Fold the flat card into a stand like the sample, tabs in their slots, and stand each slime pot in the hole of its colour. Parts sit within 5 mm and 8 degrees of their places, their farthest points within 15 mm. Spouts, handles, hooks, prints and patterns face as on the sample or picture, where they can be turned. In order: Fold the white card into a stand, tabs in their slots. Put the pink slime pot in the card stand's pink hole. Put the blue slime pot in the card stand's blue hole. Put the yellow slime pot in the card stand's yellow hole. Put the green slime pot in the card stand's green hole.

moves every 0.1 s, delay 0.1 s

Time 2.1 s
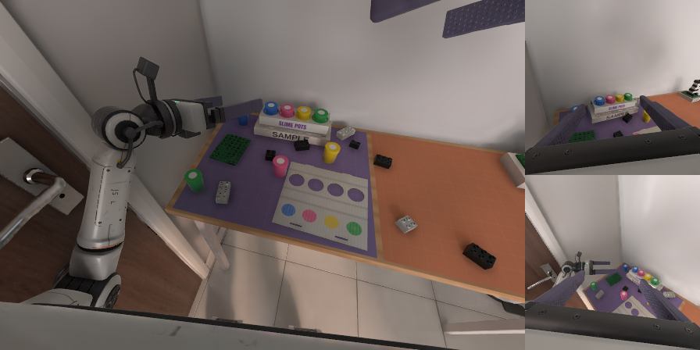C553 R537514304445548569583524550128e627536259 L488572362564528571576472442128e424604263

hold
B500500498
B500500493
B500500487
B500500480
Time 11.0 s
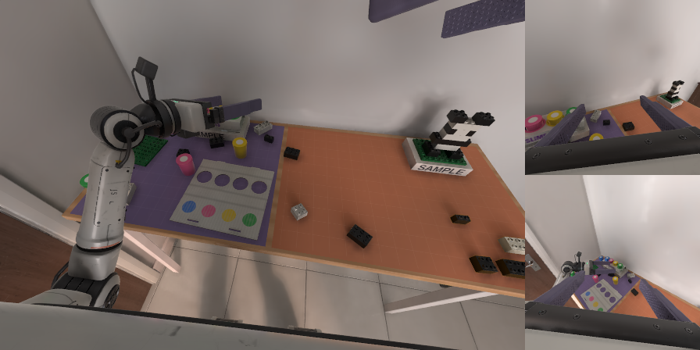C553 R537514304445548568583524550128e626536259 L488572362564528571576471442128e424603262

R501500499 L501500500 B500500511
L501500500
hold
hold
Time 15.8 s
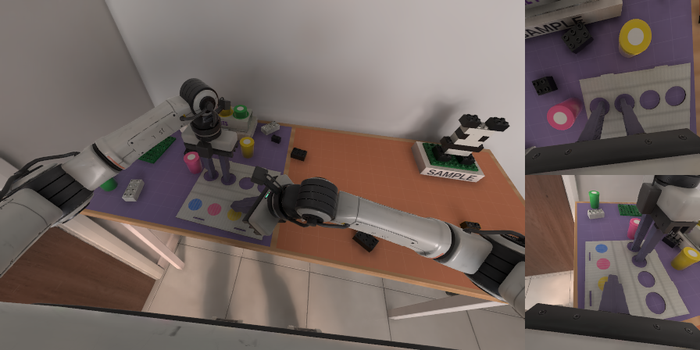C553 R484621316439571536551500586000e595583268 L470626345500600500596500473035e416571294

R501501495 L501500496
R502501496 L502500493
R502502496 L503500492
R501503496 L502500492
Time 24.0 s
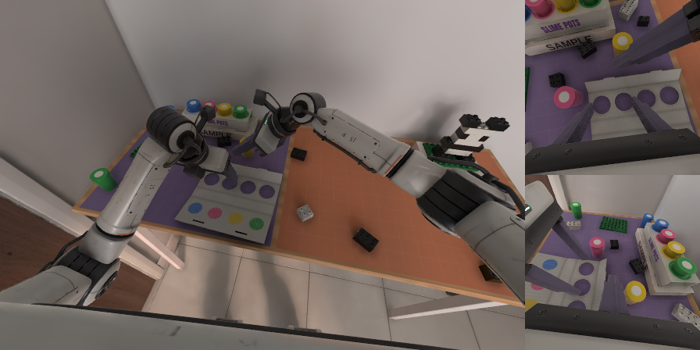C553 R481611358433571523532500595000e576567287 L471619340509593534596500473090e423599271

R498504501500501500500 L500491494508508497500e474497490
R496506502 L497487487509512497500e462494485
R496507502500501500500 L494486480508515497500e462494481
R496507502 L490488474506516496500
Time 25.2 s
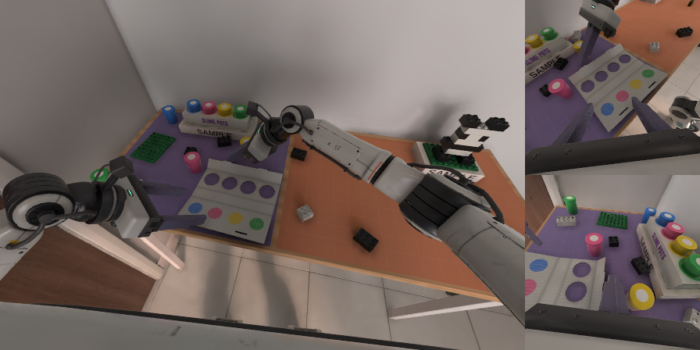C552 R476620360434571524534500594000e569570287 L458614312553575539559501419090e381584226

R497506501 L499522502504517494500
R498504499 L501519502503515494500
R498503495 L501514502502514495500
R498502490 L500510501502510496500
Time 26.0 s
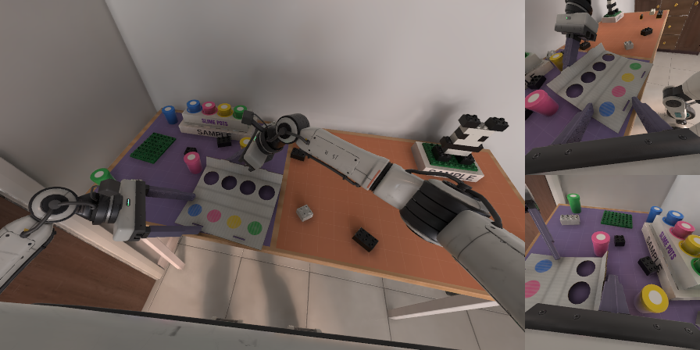C552 R474621355433571524534500594000e572571286 L458623314573563527532503405091e382586226

R494476484499498500500
R494473482499497500500
R493472480500497500500
R492472476500498500500
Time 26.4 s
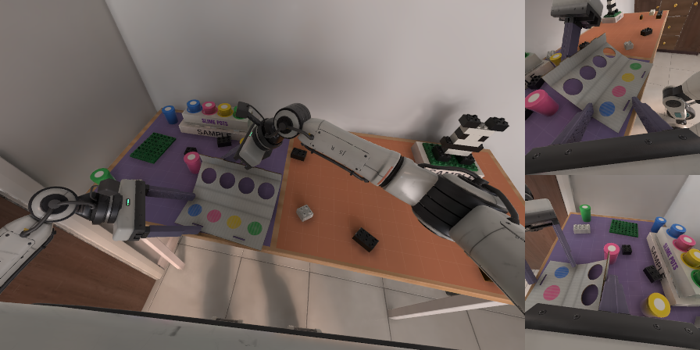C552 R472610347433571521530500595000e576568287 L458623314573563526532503405091e382586226

R492472473500498500500
R491474471
R490477468
R490484466499499501500
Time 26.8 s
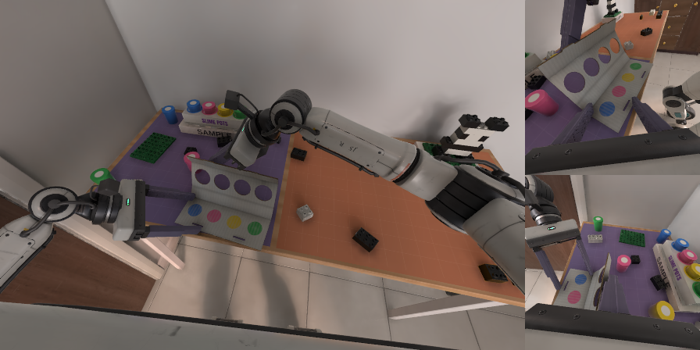C552 R468598335433571521529499596000e579564287 L458623314573563526532503405091e382586226

R490493466
R490505467
R491514470
R493521474
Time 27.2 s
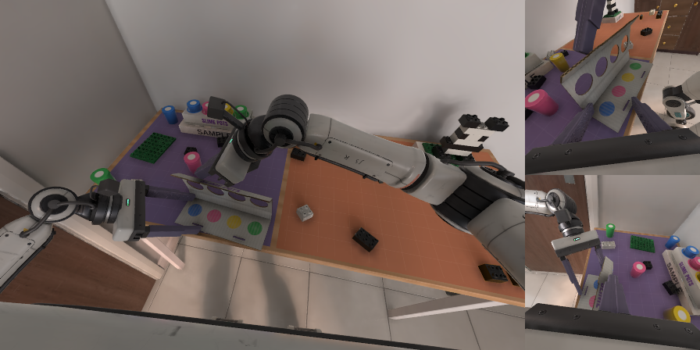C552 R464596321432570521528499596000e580567286 L458623314573563527532503405089e382585226

R494526478
R496527484
R498524489
R500520495
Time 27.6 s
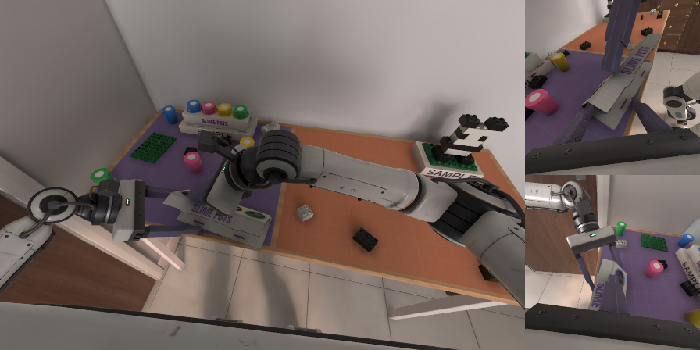C552 R461603311431570520528500596000e579572284 L458623314573563527533503405090e382586226

R501514500
R501510502 L499505498
L496497497
R502508503 L485487493497502501500
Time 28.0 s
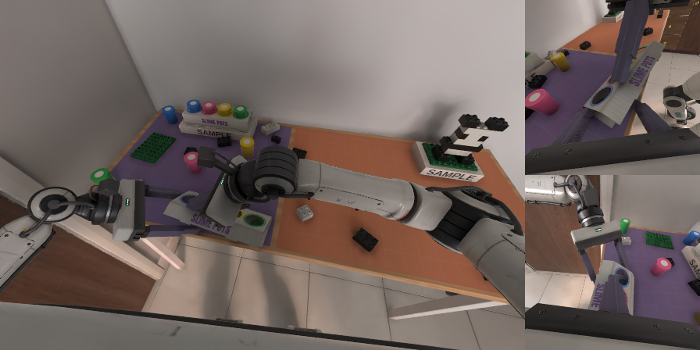C552 R460606309431570519527501596000e579573283 L457623313573563527533502405091e381585225

R502510503 L472476490498505500500
R501510501 L466476490499510502500
R500510498 L466481493499515504500
R500512497 L478486502499518505500
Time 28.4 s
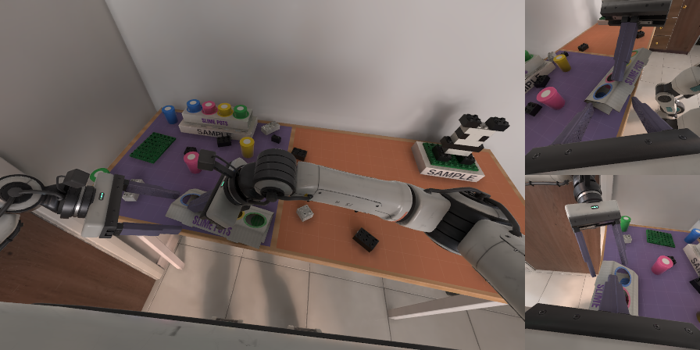C552 R460609309432570519528500596000e579575282 L446614310574565517522501402090e375576227

R499512497 L493491511499519505500e494488547
R500511498 L504497517499519504500e503496552
R500510498 L510500518500518503500e510500551
R500507499 L508500514500512502500e510501535
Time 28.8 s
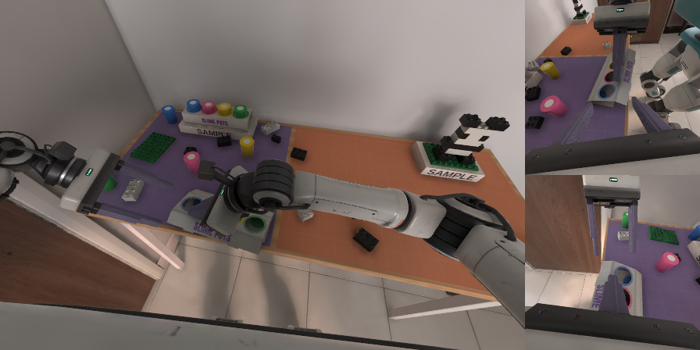C553 R460613307432570520528500596000e579577280 L443611314572570495493500400090e376573248

L504500506500505501500
hold
hold
L503495507501499500460
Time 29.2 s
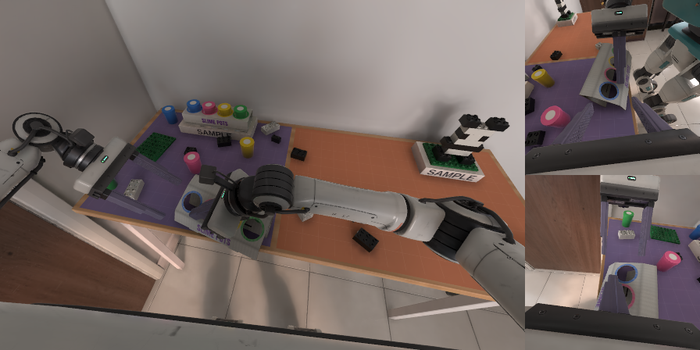C552 R460614307432570520528500596000e579577280 L445611317570571489485500401090e377574252

L506490514501500500460
L511487520500502500460
L515487523500503500500
L519489524500505500500
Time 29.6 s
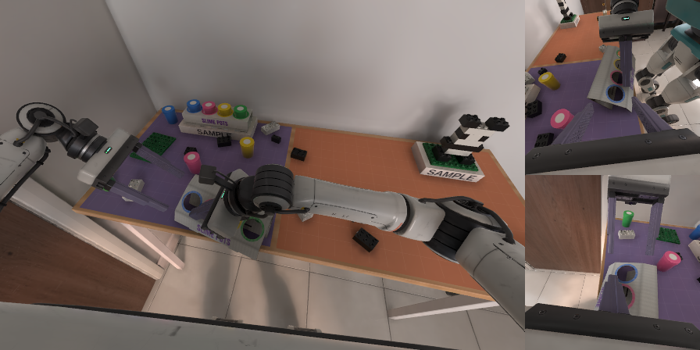C552 R460614307432570520528500596000e579577280 L449607323570571488484500401083e382575262

L522492522500506500460
L523496519500506500460
L521501514501505500460
L517506506501503500460
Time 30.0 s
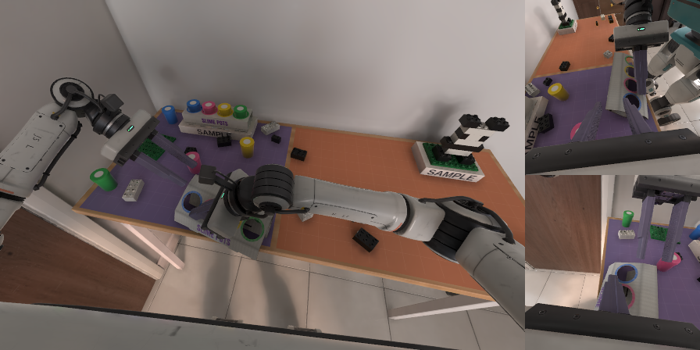C552 R460614307432570520528500596000e579577280 L458604332569570482475500403050e392576275

L512510500
R500500501 L507510499500500500473
R500498502500499499500 L504508502
R501496503 L502507505
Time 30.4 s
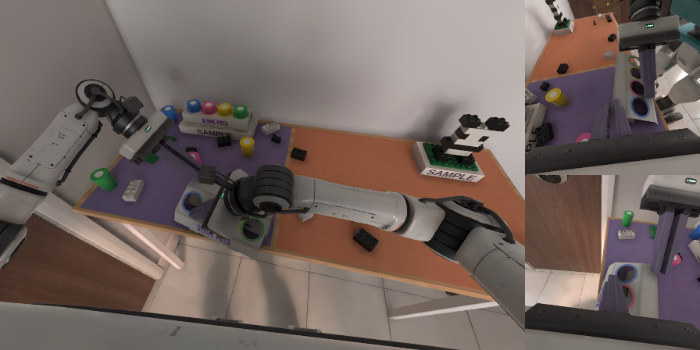C552 R460614307432571520528500596000e579577281 L463608333568571481473500404010e395577276

R501495503 L501508505
R502494502 L499508503
R502493502 L499509502
R501492501 L498510501
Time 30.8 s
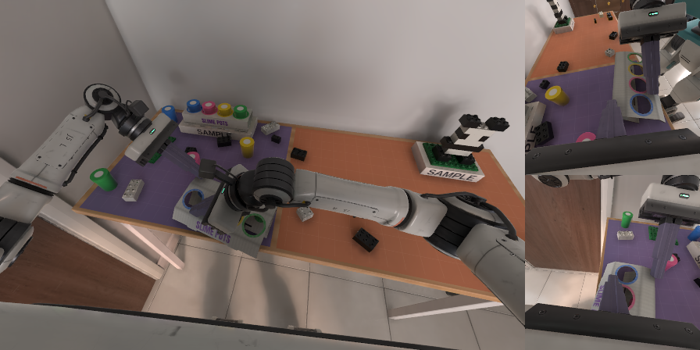C553 R461611308432571519527500596000e580575281 L463611334568571481473500404000e396578277

R501491502 L497510499
R501491502 L495510498
R502491504 L494511497
R502492505 L494511497
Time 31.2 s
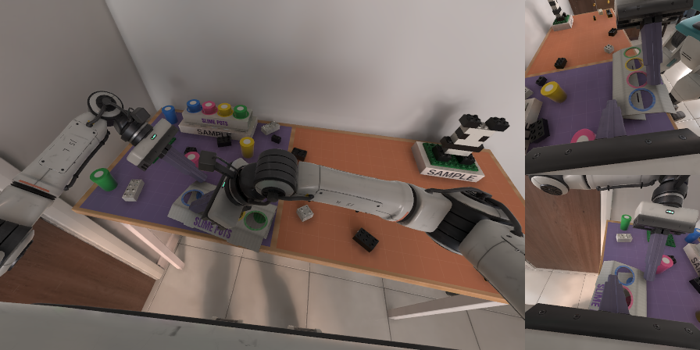C552 R461607309432571519527500596000e580573283 L461615334568571481473500404000e395579275

R502493507 L495511496
R502494508 L496510497
R502494510 L497509497
R503492512 L498506499
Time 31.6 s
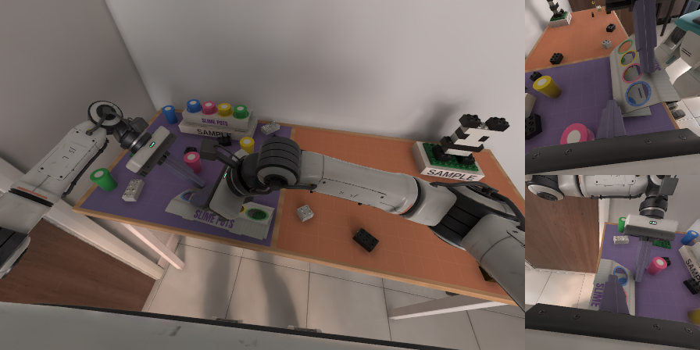C553 R462604312432571519527500596000e580571284 L459620333568571481473500404000e394580273

R503489515
R504489517
R504490516500500500500
R503494510 L500501499
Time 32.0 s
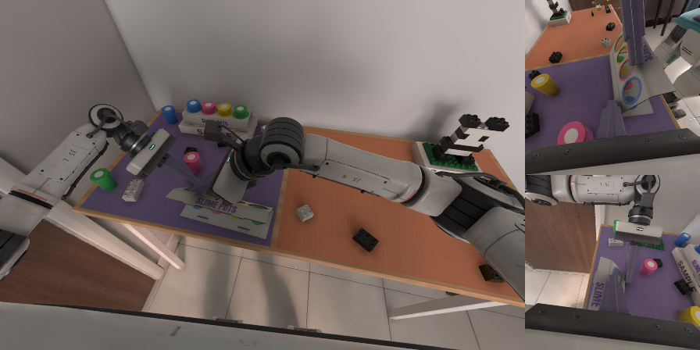C552 R464599319432571519527500596000e580567285 L459621332568571481473500404000e394580273

hold
hold
hold
R501498504 L493496503499498496500
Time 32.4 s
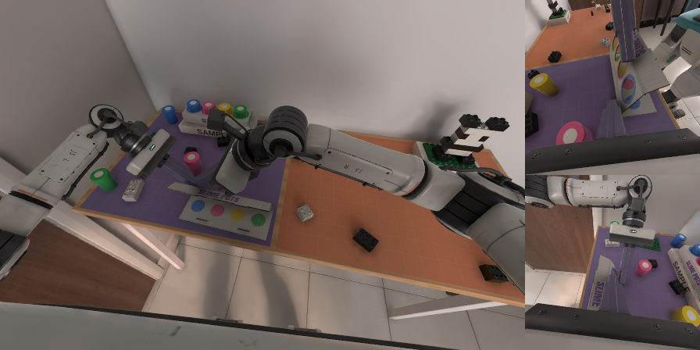C553 R465598320432571519527500596000e581567286 L459621332568571481473500404000e394580273

R502496508500499500500 L486493505498497492500
R502495512 L481493505497498489500
R503496513 L479495503497500488500
R503496513 L481497498497501488500
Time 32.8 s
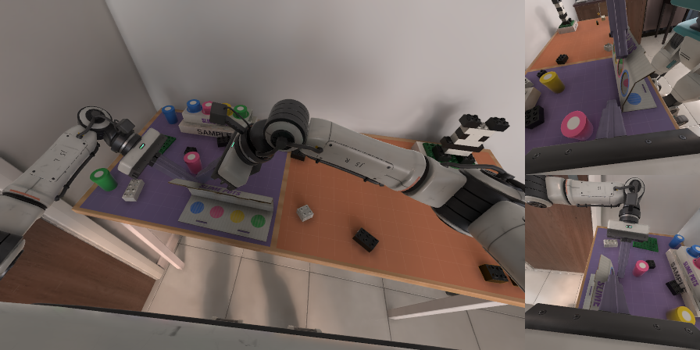C553 R466597324432571518526500597000e580565286 L453618334577561481476500403000e393579272

R503496512 L486500493498502489500
L492501494
R501499502 L497501497499501498500
L500500499
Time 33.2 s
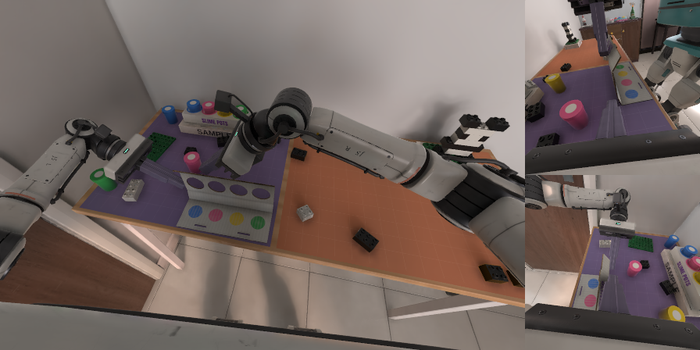C553 R467595328432571518526500597000e580564287 L447618332584550478474501403000e394580272

hold
L500500500500499500526
L499501496500496500500
L498501491500494499500
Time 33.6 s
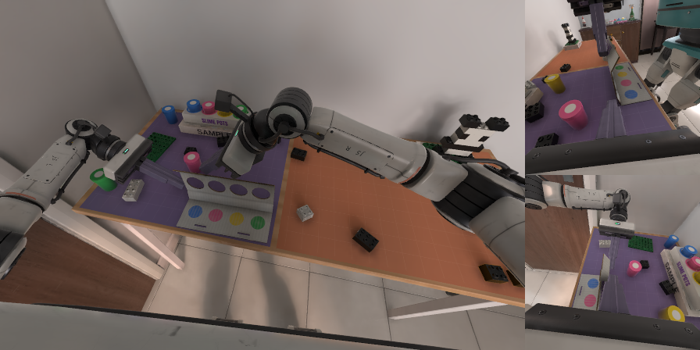C553 R467595328432571518526500597000e580564287 L447618332584549478475500403000e392580270

L500502488500495499500e492508480
L504502490e497507486
L509505493e500506493
L512507496
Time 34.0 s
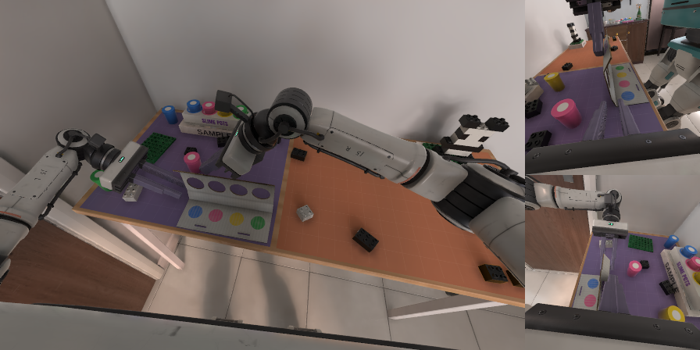C552 R467596328432571518526500597000e580564287 L448619328586549484481500402026e390583263

L513507497
L512506498
L507504498
hold
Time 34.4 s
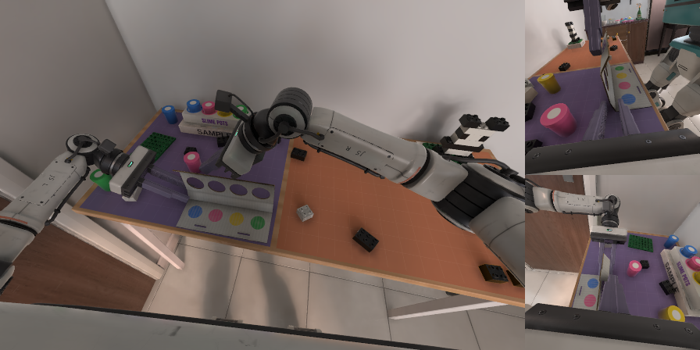C553 R467595328432571518526500597000e580564287 L453622326586549483481500402026e391585263

hold
hold
L500500500500500500474
hold
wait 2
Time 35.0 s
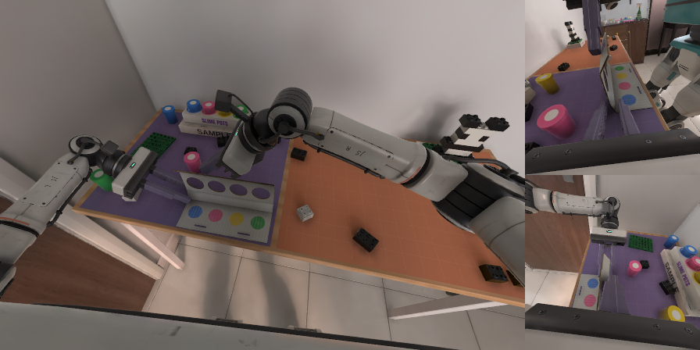C553 R467595328432571518526500597000e580564287 L454622326586549483481500402025e391585263

hold
hold
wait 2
L500501501
L501501505
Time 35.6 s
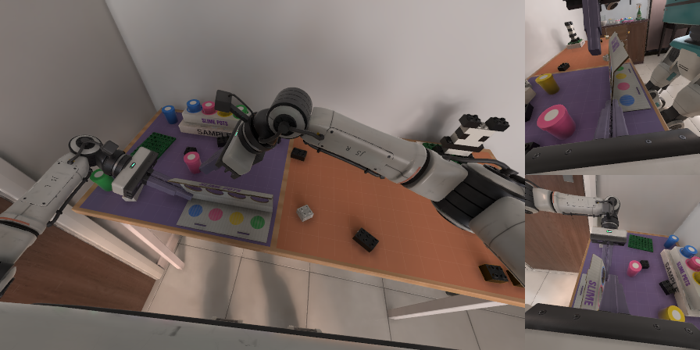C553 R467595328432571518526500597000e580564287 L454622326586549483481500402003e391585263

L502501510
R498500500500496500500 L502501512
R496499499500493500500 L502502511
R495499497 L501505507500500500500
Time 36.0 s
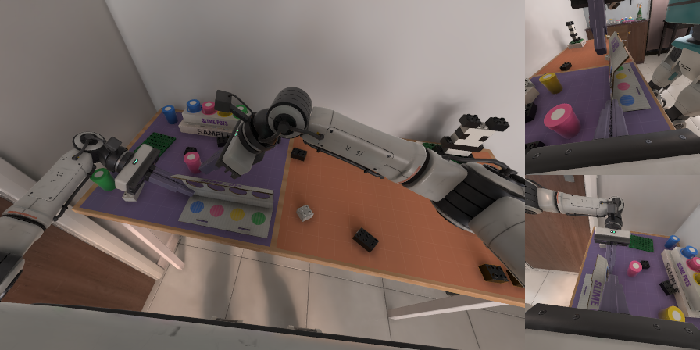C552 R466595328431571516522500598000e579564287 L454622330586549483480500402003e394584267

R495500495 L501509503
R496503491 L500510501
R496506487
R496509485
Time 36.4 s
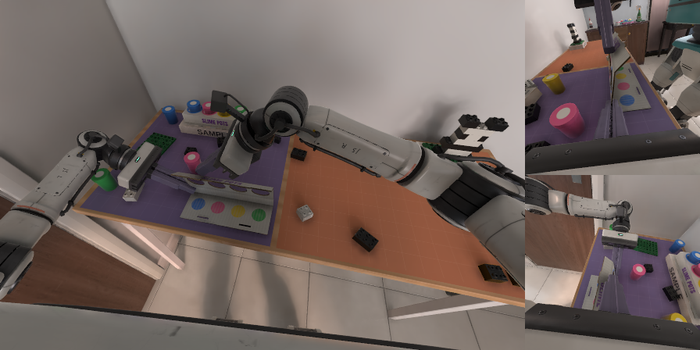C552 R464596325431571515520499598000e579565288 L454622332586547482480501402003e395585269

R496512484
R497514484
R497517485
R497519486
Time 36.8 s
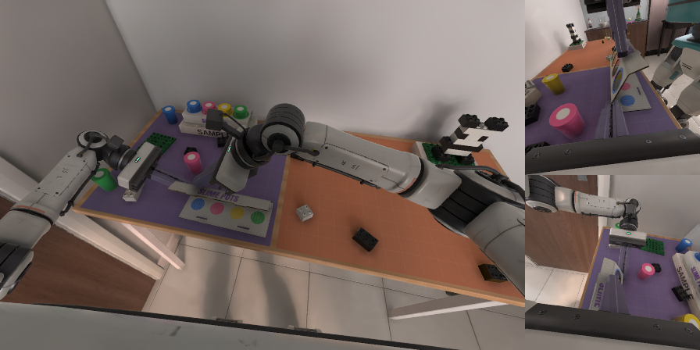C552 R463599319430570515520499598000e580568286 L454622332586547483479502402003e395585269

R498520489
R499520492
R500519495
R500516497 L500509500
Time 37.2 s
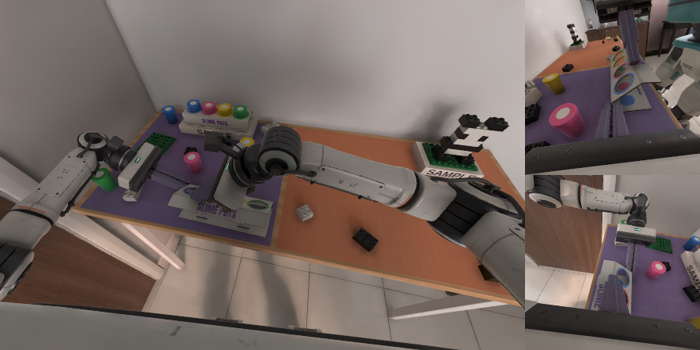C552 R462606314430570515520499598000e580572284 L454622332587547483480502402003e395585269

R500512499
R501509501
hold
hold
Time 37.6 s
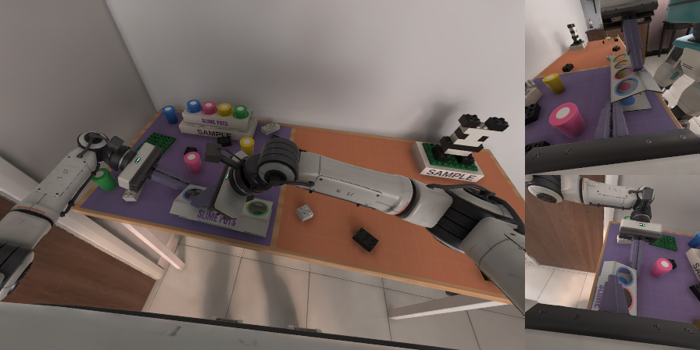C552 R461609312430570514520500598000e580573283 L454622332587547483480502402003e395585269

hold
L500504502499499502529
R501504502 L499501505
L494500507
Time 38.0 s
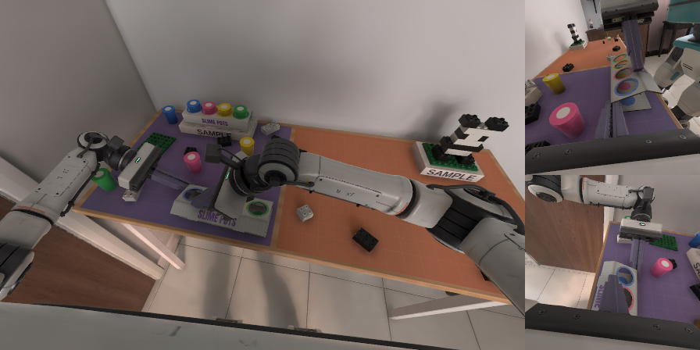C552 R461609312430570514520500598000e580573283 L455622332587547483480501402003e395585269

R501504500 L488499508
R500505500 L485496505500500503500
R498509499 L484494499500500506500
R498512498 L486488487502500511500
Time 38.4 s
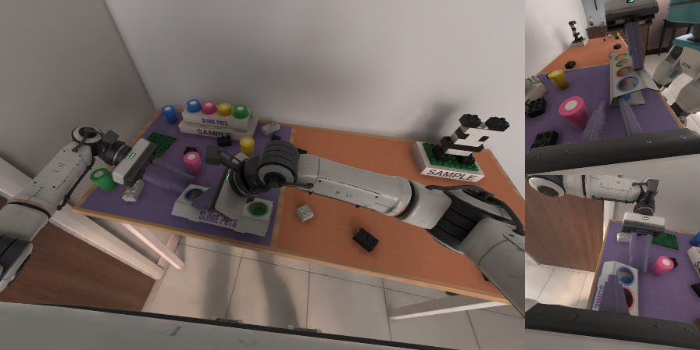C553 R461611312431571514520500598000e580574282 L449621334584551483480500402032e394582270

R499512498 L489484476503500514500
R500507499 L494489481502500509500
L498496493
hold
